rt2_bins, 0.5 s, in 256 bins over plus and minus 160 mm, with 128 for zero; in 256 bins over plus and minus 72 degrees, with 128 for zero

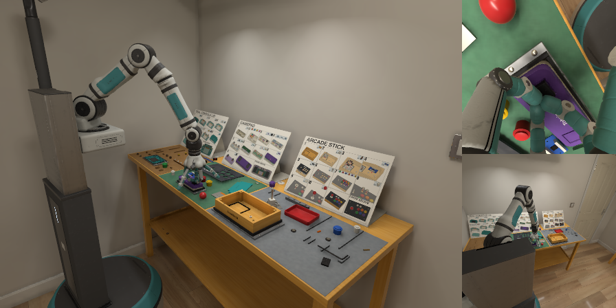R 374 -372 892, 0 0 -100, 13 99 0, 2, tips 0 -8 130, 113 -36 129, 7 7 130, -7 6 130, -112 -36 130. Base. Camera -423 -1377 1465, 69 66 -31, 69 -72 1

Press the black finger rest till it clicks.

0 128 128 124 128 128 128 254 128 139 119 120 131 135 122 120 120 134 120 121 136 131 135 128 128 128
